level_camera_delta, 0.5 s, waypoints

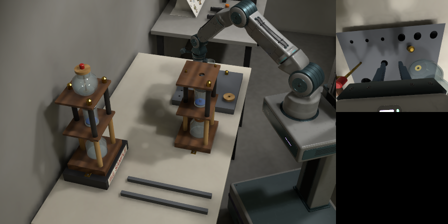R 137 1273 1813, 0 100 1, 27 -1 96, 36. Base. Camera 1325, -1 64 77, 100 2 0

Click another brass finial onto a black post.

R483500569500506500500 B500500500
